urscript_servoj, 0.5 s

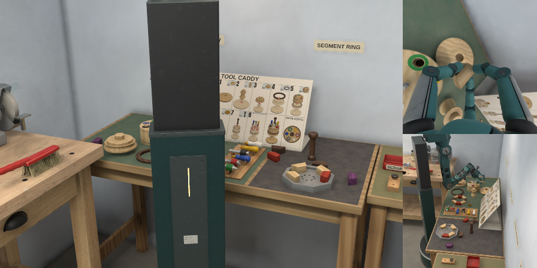R joints -6 -2 128 24 -89 83, 485 44 141, 66 -21 -72, 0 -96 28, 25, tips 0 -24 152, 13 8 150, -19 11 152. Torso joints 710. Base. Camera -1546 22 760, 94 -4 -35, -5 -100 -2
servoj([-0.1007, -0.0367, 2.2373, 0.4130, -1.5616, 1.4466])
rq_move(212)
set_thumb([0.000, -0.024, 0.152])
set_index([0.013, 0.008, 0.150])
set_middle([-0.019, 0.011, 0.152])
set_torso([0.710])
set_base([0.000, 0.000, 0.0000])

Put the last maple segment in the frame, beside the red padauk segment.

servoj([0.3715, -0.2072, 2.4038, 0.6026, -1.6759, 1.2874])
rq_move(238)
set_thumb([0.000, -0.020, 0.150])
set_index([0.014, 0.008, 0.150])
set_middle([-0.014, 0.008, 0.149])
set_base([0.000, 0.000, -0.0001])
